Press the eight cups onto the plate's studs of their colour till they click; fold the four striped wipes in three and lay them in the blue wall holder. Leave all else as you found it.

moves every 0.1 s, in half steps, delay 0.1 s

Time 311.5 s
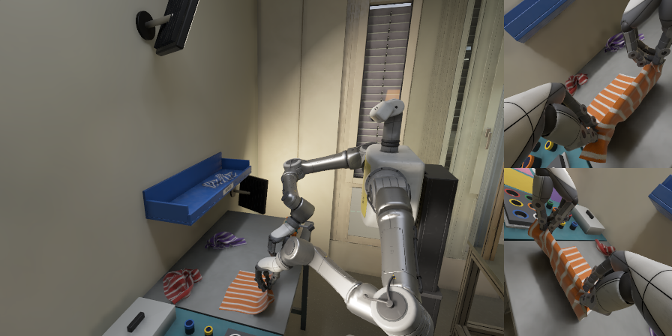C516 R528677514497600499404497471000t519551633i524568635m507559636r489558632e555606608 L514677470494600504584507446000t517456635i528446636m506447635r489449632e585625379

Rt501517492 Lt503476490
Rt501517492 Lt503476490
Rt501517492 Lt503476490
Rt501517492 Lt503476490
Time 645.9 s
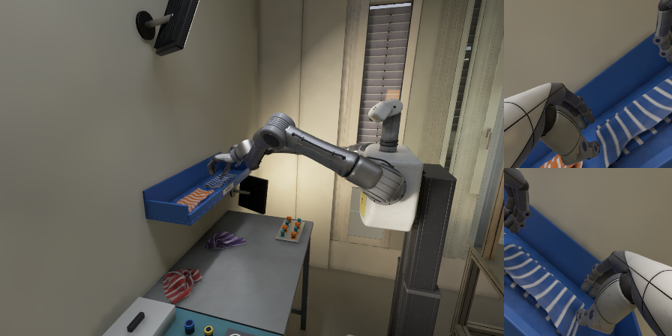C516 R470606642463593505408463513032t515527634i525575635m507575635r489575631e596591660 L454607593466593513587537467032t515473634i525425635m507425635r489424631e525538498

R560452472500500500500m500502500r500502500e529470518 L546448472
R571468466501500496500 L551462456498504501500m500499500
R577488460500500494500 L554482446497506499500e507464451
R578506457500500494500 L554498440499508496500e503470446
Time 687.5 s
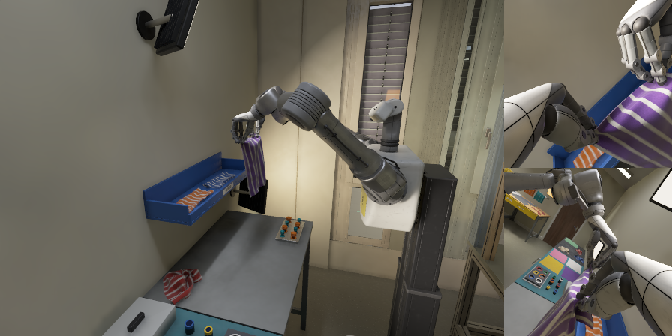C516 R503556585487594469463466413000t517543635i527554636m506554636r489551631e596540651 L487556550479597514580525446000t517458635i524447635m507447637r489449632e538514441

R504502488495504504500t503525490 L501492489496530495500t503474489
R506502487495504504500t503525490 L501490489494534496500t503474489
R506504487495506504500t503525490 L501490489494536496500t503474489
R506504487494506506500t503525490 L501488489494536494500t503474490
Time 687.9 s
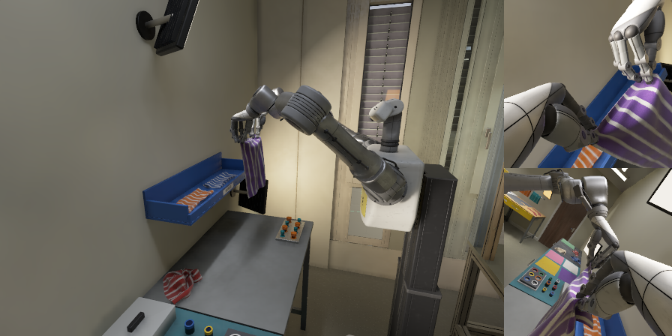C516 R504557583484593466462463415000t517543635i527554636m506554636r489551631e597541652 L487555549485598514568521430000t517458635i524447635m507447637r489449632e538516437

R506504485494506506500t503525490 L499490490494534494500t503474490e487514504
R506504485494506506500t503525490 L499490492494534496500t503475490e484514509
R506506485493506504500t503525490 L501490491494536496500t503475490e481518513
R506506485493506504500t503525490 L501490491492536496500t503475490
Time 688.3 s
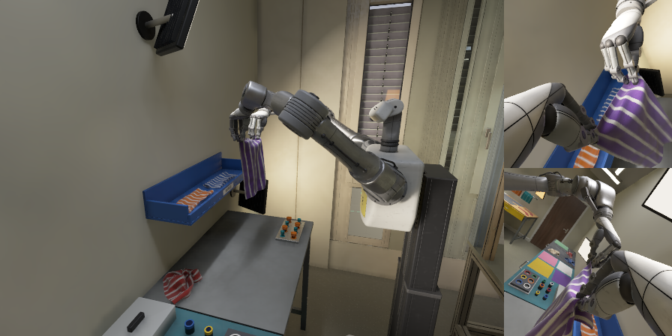C516 R504558580479591463460458419000t517543635i527554636m506554636r489551631e600542654 L487553547492599513549515414000t517458635i524447635m507447637r489449632e536519436

R504506486494506506500t503525490 L501490491493536498500t503475490
R504506486494506506500t503525490 L499490492491534499500t503475490
R504506486494506506500t503525490 L499492492491536499500t503475490
R504506486494508506500t503525490 L502490493493536498500t503475490
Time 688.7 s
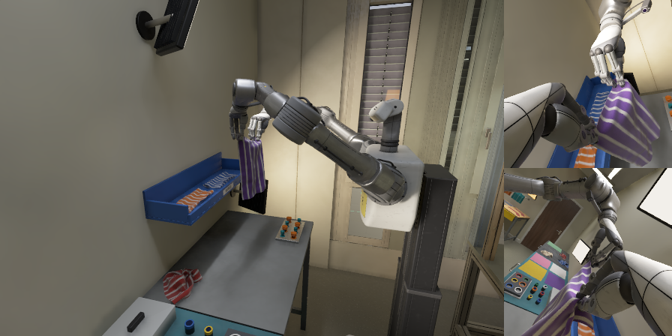C516 R504559577474588460458452423000t517543635i527554636m506554636r489551631e603543656 L487551545497600509526510404000t517458635i524447635m507447637r489449632e532523439

R504508486494508506500t503525490 L502490493493536498500t503475490
R506508485492506507500t503525490 L502490493491534499500t503475490
R504506486491506505500t503525490 L500490494489534499500t503475490e483506550
R504506486494508506500t503525490m500491495 L501490496487534500500t503475490e487504555
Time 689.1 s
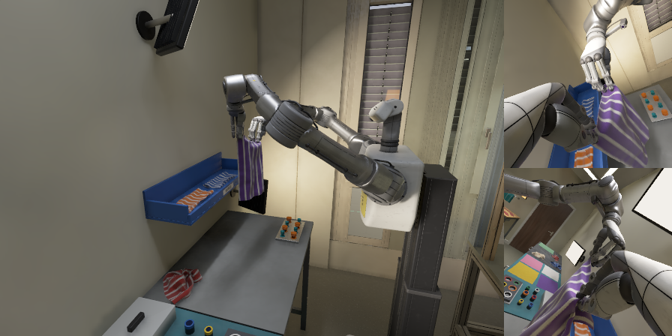C516 R504561574468584457457447427000t517543635i527554636m506554636r489551631e605543657 L487550544500600504501504400000t517458635i524447635m507447637r489449632e528526445

R504506486494508506500t503525490 L501490496488536502500t503475490e489502561
R504508486492508507500t503525490 L501492496486536503500t503475490
R501508485492506507500t503525490 L501490496484536503500t503475490
R499508485494508506500t503525490 L501490496483534506500t503475490
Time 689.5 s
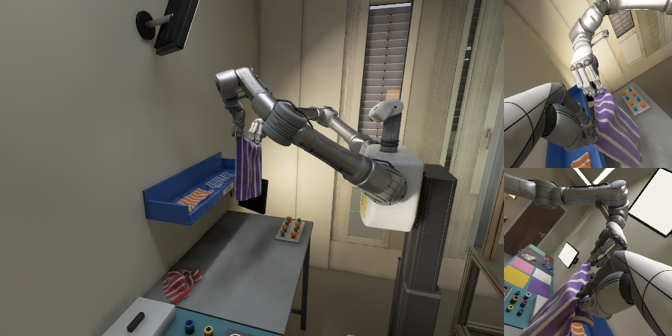C516 R504562571462581455455441433000t517543635i527554636m506555637r489552632e607542658 L486548543499600496476496403000t517458635i524447635m507447637r489449632e526527455

R500508487494508506500t503525490 L501490497484534508500t503475490
R501506485492508507500t503525490 L503490495484534508500t503475490
R501508485492508507500t503525490 L503490495484534508500t503475490
R499508484494508506500t503525490 L501490496484536509500t503475490
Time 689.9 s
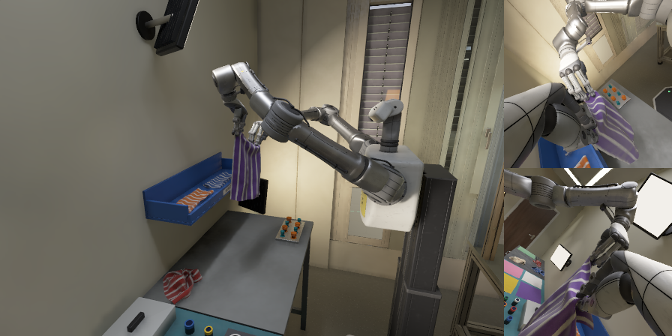C516 R503564569456576452455435439000t517543635i527554636m506555637r489552632e609539657 L485547543492599486453484413000t517458635i524446636m507447637r489449632e525526468

R499508484494508506500t503525490 L501490496487536511500t503475490
R499508484494508506500t503524490 L501490496487536511500t503475490
R499510485492508507500t503524490 L501492496487534513500t503475490e513490553
R497510486492508507500t503524490 L503492495487534513500t503475490i497514494e515490546
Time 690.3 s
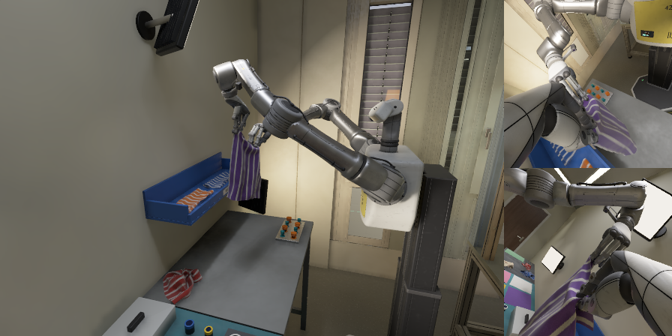C516 R502565566450571450455430445000t517543635i527554636m506556637r489552632e609531653 L484545542481596480434473430000t517458635i524446636m507447637r489449632e527525478

R497510486494508506500t503524490 L502490493489534512500t503475490e515490539
R497510486493510504500t503524490 L500490494492536509500t503475490e521484537
R495510485493510504500t503524490 L500490494494536508500t503476490e524476534
R495510485494510506500t503524490 L500488494494536508500t503476490e526478534
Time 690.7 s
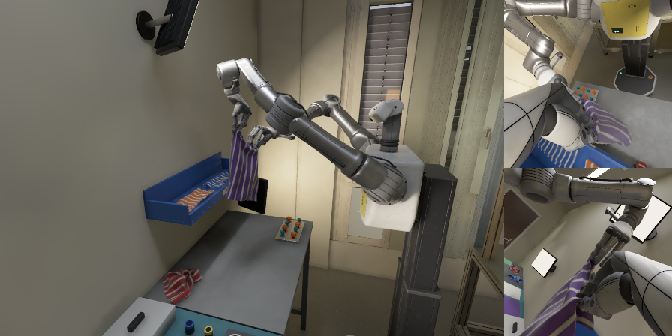C516 R501567563444565449456424452000t517543635i527554636m506556637r489552632e608525648 L483544542469593480422463450000t517457635i524445636m507447637r489449632e530522484

R495510485494508506500t503524490 L499490492496534508500t503476490e525480530
R495510485492508507500t503524490 L498490494496534508500t503476490e521486527
R495512485492510507500t503524490 L498490494497536509500t503476490e517488520
R495512485494510506500t503524490 L498488494497536509500t503476490e513490513
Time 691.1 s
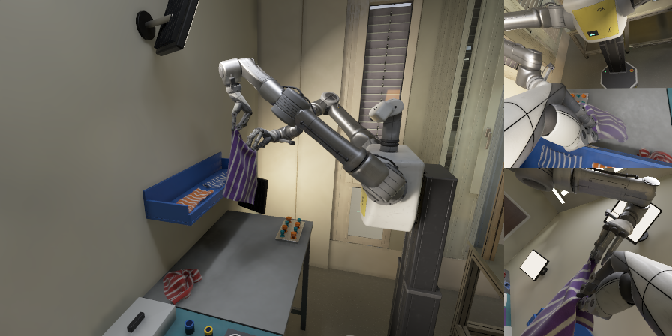C516 R499568560438559448458419459000t517543635i527554636m506556637r489552632e604523645 L482542542460591487414458472000t517457635i524444636m507447637r489449632e535517488

R492512484493510504500t503524490 L497490491499534509500t503476490e507494508
R492510484491508505500t503524490 L497488491499534509500t503477490
R492512484493508504500t503524490 L497490491499534509500t503477490
R493510485493508504500t503524490 L497490492501532508500t503477490
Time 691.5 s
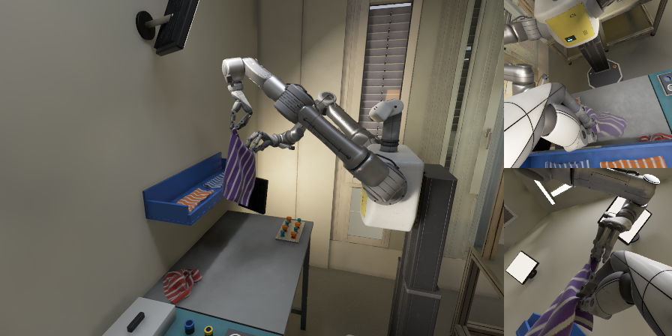C516 R497569557432552449460415467000t517543635i527554636m506557637r489552632e599523642 L481540542452588497412452495000t517456635i524444636m507447637r489449632e536515487

R496510487495508504500t503524490 L497490492500528506500t503477490
R496508489495506504500t503524490 L500490494500522506500t503477490
R499506492497504503500t503524490 L503492495499514504500t503477491
R501506496t503524490 L503494495t502477491
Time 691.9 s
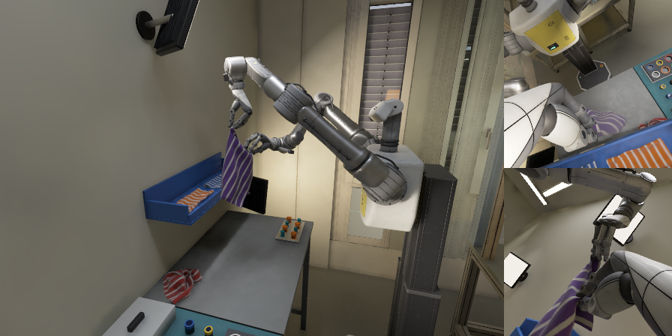C516 R495570555427547450461412473000t517543635i527554636m506558638r489552632e595524640 L479539542449585508415448512000t517456635i524444636m507447637r489449632e536514485

Rt503524490 Lt502477491
Rt503524490 Lt502477490
Rt503524490 Lt502477490
Rt503524490 L504494494501500502500t502477490
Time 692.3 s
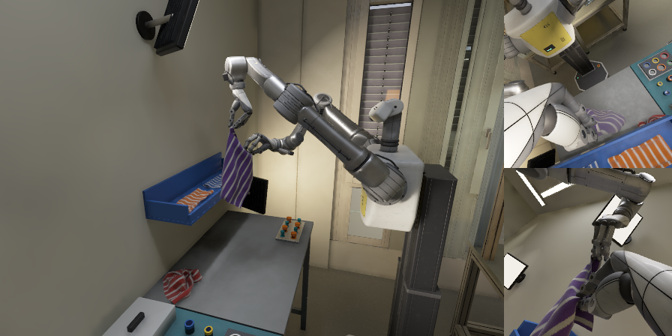C516 R495570554426546450462411474000t517543635i527554636m506558638r489552632e594524639 L479539542448585509416447515000t517456635i525443636m507446637r489449632e536514484

Rt503524490 Lt502478491
Rt503524490 Lt502478491
Rt503524490 L503496495t502478491
Rt503524490 Lt502478491
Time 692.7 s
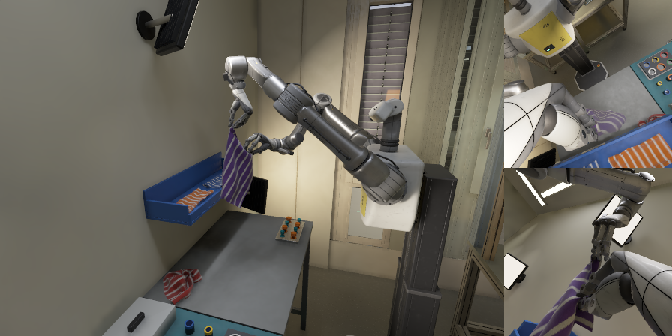C516 R495570554426546450462411474000t517543635i527554636m506558638r489552632e594524639 L479539542448585510416447515000t518455635i525443636m507446637r489449632e536514484

Rt503524490 Lt502478491
Rt503524490 Lt502478491
R504504499t503524490 Lt502478491
Rt503524490 Lt502478491
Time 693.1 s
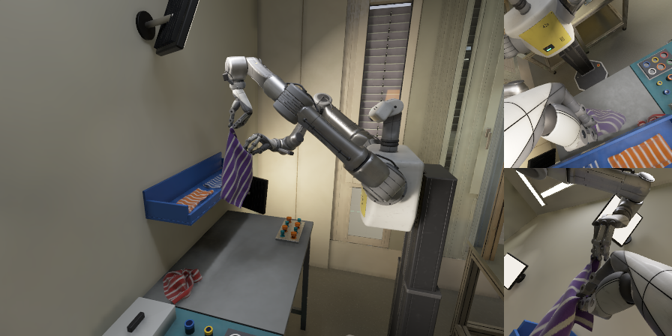C516 R495570554426546450462411474000t517543635i527554636m506558638r489552632e594524639 L479539542448585510416447515000t518455635i525443636m507446637r489449632e536514484

Rt503524490 Lt502478491
Rt503524490 Lt502478491
Rt503524490 Lt502478491
Rt503524490 Lt502478491
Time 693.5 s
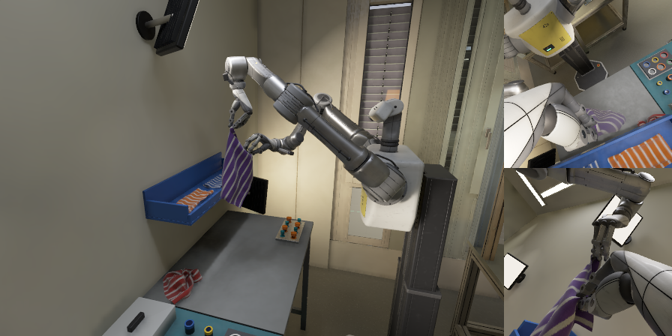C516 R495570554426546450462411474000t517543635i527554636m506558638r489552632e594524639 L479539542448585510416447515000t518455635i525443636m507446637r489449632e536514484

Rt503524490 Lt502478491
Rt503524490 Lt502478491
Rt503524490 Lt502478491
Rt503524490 Lt502478491
Rt503524490 Lt502478491
Rt503524490 Lt502478491
Rt503524490 Lt502478491
Rt503524490 Lt502478491
R503498497500500500500t503524490 Lt502478491
Rt503524490 Lt502478491
Rt503524490 Lt502478490
Rt503524490 Lt502478490
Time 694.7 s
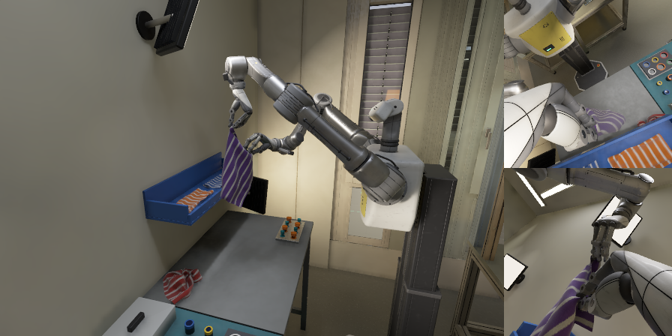C516 R495570554426545450463411474000t517543635i527554636m506557638r489552632e594524639 L479539542448585510416447515000t518455635i525443636m507446637r489449632e536514484

R502502499t503524490 Lt502478491
Rt502520492i495490496m500491495r500503500 Lt502477491
Rt500504497i497503499m501502497r500512501 Lt502477491
Rt498488499i499516500m500512497r500518501 Lt502477491
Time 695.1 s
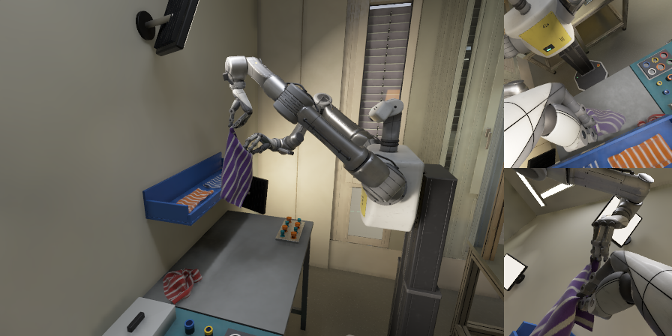C516 R495570554426545450463411474000t517543635i526555636m506558638r489553631e594524639 L479539542448585510416447515000t517456635i525444636m507447637r489449632e536514484

Rt497483499i499518499m500516498r500519500 Lt502477490
Rt497481500i499518499m499515499r500512499 Lt502477490
Rt499491500i499508499m500507500r500506499 Lt502477490
Rt500498500i500502500 Lt502478490
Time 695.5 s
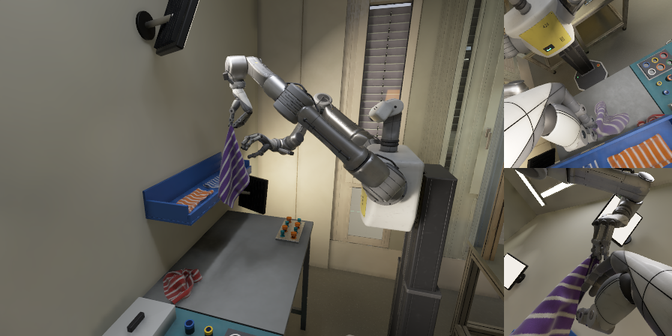C516 R495570554426546450462411474033t515526634i524576635m506575635r489574631e594524640 L479538542448585510417447515000t517456635i525444636m507447637r489449632e536514484

Rr500501500 Lt502477491
Ri500499501 Lt502477491
R501500497501500497500i500499500 Lt502477491
R501498496 Lt502477490
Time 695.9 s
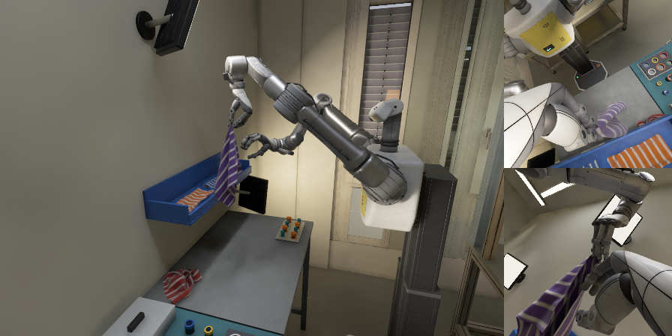C516 R495570554426546450462411474033t515526634i525575636m507576635r488575631e594524639 L479539542448585509417447515000t517456635i525444636m507447637r489449632e536514484

R501494496 Lt502477490
R511490503 Lt502477490
R528490516 Lt502477491
R542492524 Lt502477491
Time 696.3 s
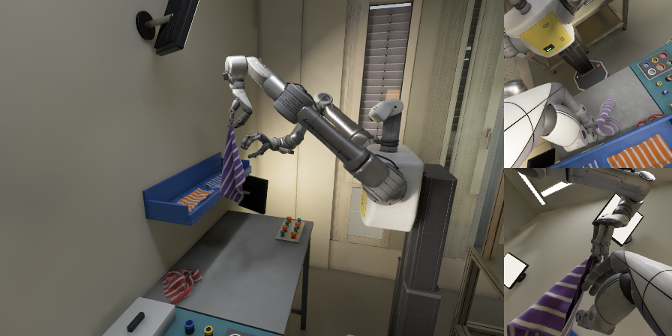C516 R496569555427547450461412474032t515526634i525575635m507576635r488575631e595523639 L479539542448585510417447514000t517456635i525444636m507447637r489449632e536514484

R542492524 Lt502477491
R534492518 Lt502477490
R523496511500500500500 Lt502478490
R513498506 Lt502478491
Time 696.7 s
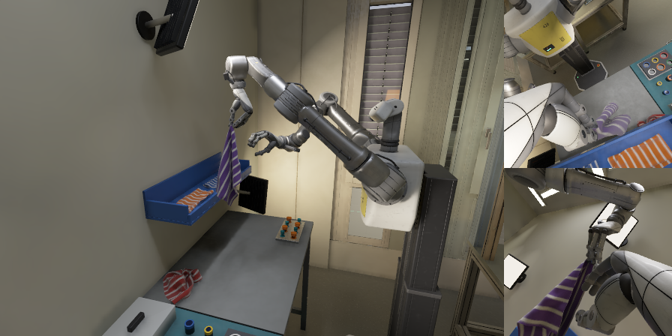C516 R503568560427547450462411474032t515526634i525575635m507576635r488575631e602523644 L480538542448585509417447515000t518455635i525444636m507446637r489449632e536514484

R506498500 Lt502477491
Lt502477491
Lt502477491
Lt502477490
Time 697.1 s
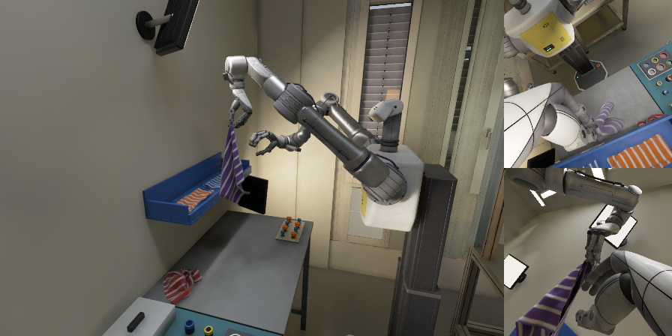C516 R504568561427547450461412474032t515526634i525575635m507576635r488575631e604524646 L479539542448585509417447515000t517456635i525444636m507447637r489449632e536514484

R503498497 Lt502477490
Lt502477490
Lt502478491
Lt502477491
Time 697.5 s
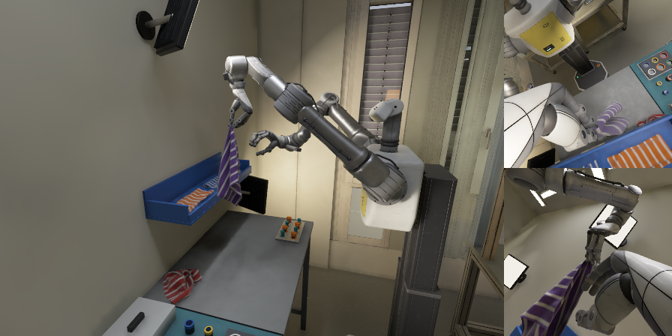C516 R504568561427547450461412474032t515526634i525575635m507576635r488575631e604523646 L479539542448585509417447514000t517456635i525444636m507447637r489449632e536514484

Lt502477491
Lt502477491
Lt502478490
Lt502478490
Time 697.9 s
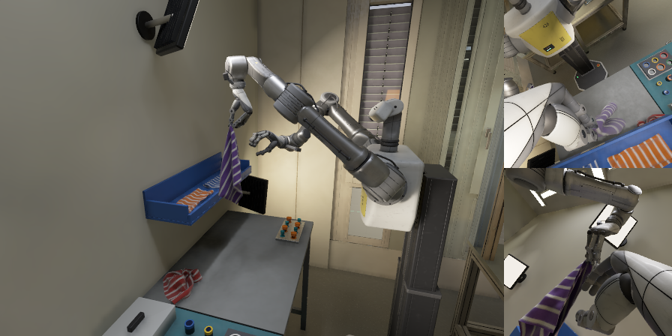C516 R504568561427547450461412474032t515526634i525575635m507576635r488575631e604524646 L479539542448585509417447515000t517455635i525444636m507446637r489449632e536514484

Lt502478491
Lt502477491
Lt502477491
Lt502477491
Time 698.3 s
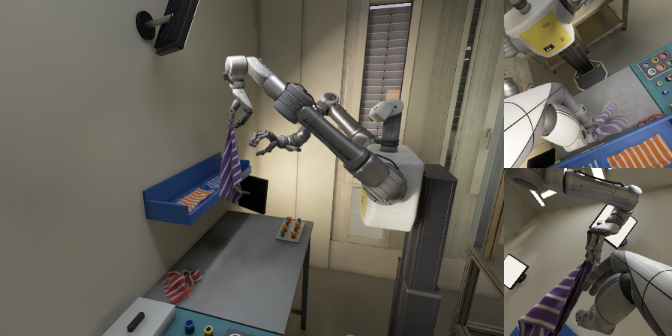C516 R504568561427547450461412474032t515526634i525575635m507576635r488575631e604524646 L479539542448585509417447515000t517456635i525444636m507447637r489449632e536514484

Lt502477490
Lt502477490
Lt502477491
Lt502477491
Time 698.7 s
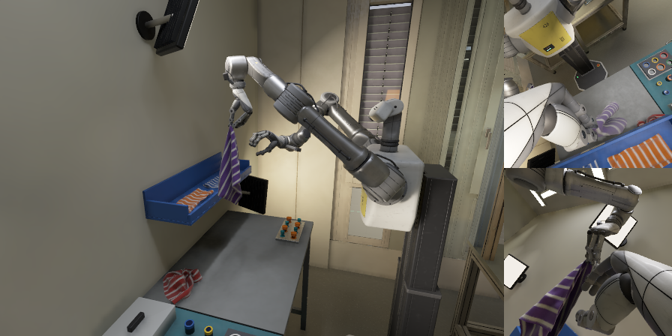C516 R504568561427547450461412474032t515526634i525575635m507576635r488575631e604524646 L479539542448585509417447514000t517456635i525444636m507447637r489449632e536514484

Lt502477491
Lt502477490
Lt502478491
Lt502478491
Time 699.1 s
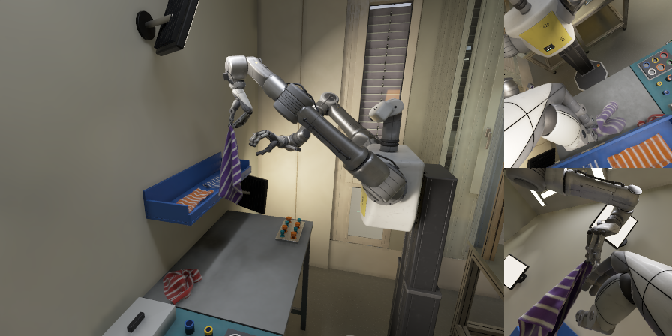C516 R504568561427547450461412474032t515526634i525575635m507576635r488575631e604524646 L479539542448585509417447514000t517455635i525444636m507446637r489449632e536514484

Lt502478491
Lt502478491
Lt502478491
Lt502478491
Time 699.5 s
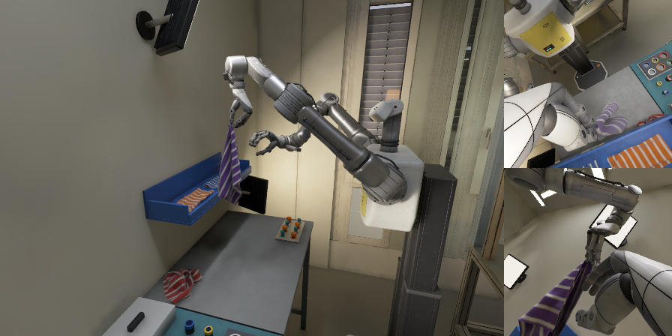C516 R504568561427547450461412474032t515526634i525575635m507576635r488575631e604524646 L479539542448585509417447515000t517455635i525444636m507447637r489449632e536514484

Lt502478491
Lt502478491
Lt502478491
Lt502478491
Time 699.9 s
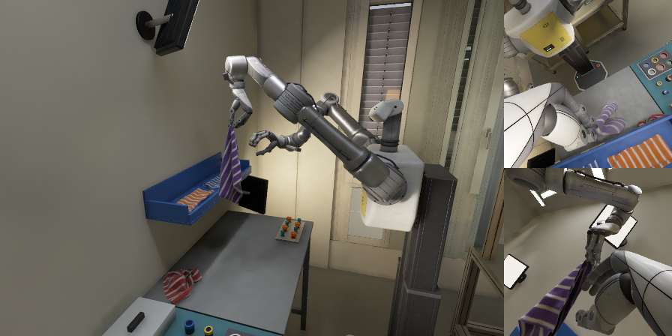C516 R504568561427547450461412474032t515526634i525575635m507576635r488575631e604524646 L479539542448585509417447515000t517455635i525444636m507447637r489449632e536514484

Lt502478491
Lt502478491
Lt502478491
Lt502478491
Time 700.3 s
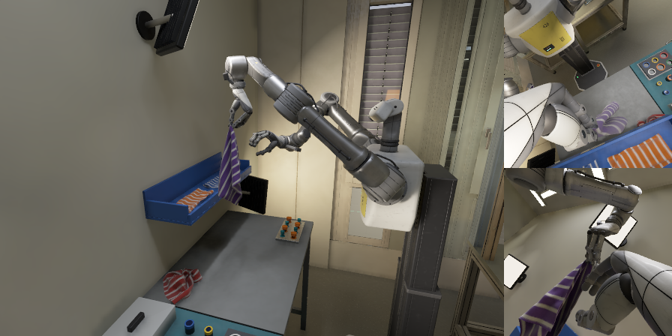C516 R504568561427547450461412474032t515526634i525575635m507576635r488575631e604524646 L479539542448585509417447515000t517455635i525444636m507447637r489449632e536514484

Lt502478491
Lt502478491
Lt502478491
Lt502478491
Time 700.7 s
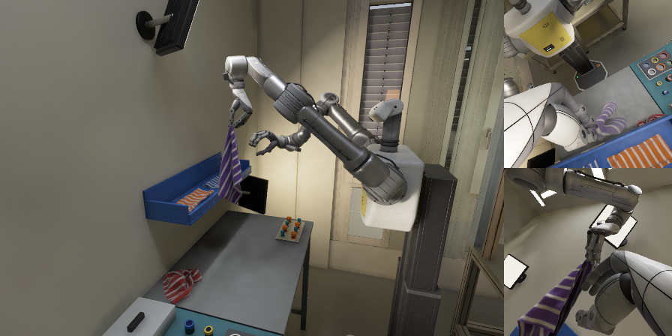C516 R504568561427547450461412474032t515526634i525575635m507576635r488575631e604524646 L479539542448585509417447514000t517455635i525444636m507447637r489449632e536514484

Lt502478491
Lt502478491
Lt502478491
Lt502478491
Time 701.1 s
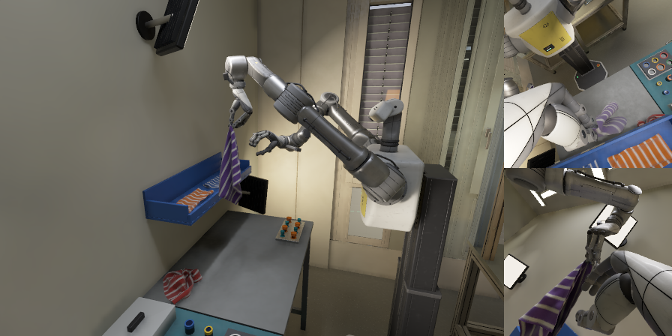C516 R504568561427547450461412474032t515526634i525575635m507576635r488575631e604524646 L479539542448585509417447515000t517455635i525444636m507447637r489449632e536514484

Lt502478491
Lt502478491
Lt502478491
Lt502478491
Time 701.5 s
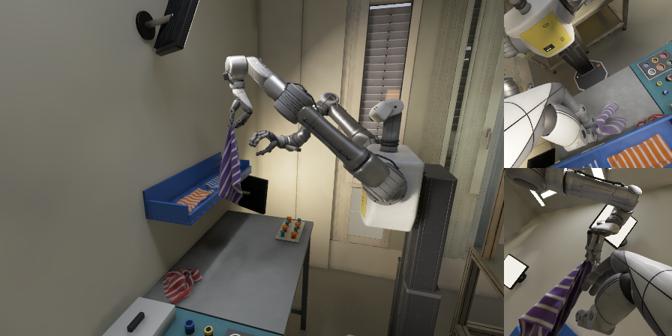C516 R504568561427547450461412474032t515526634i525575635m507576635r488575631e604524646 L479539542448585509417447515000t517455635i525444636m507447637r489449632e536514484

Lt502478491
Lt502478491
Lt502478491
Lt502478491
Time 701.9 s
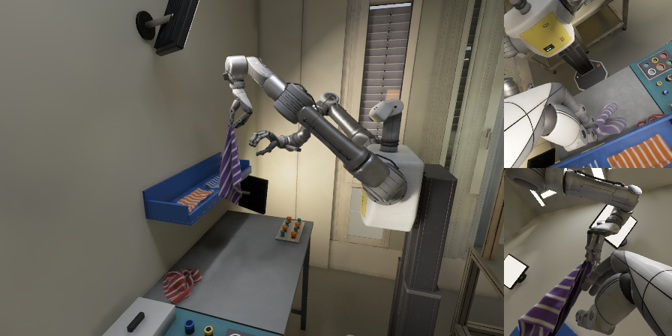C516 R504568561427547450461412474032t515526634i525575635m507576635r488575631e604524646 L479539542448585509417447514000t517455635i525444636m507447637r489449632e536514484

Lt502478491
Lt502478491
Lt502478491
Rr500499500 Lt502478491
R499500496496500495500r500498500 Lt502478491
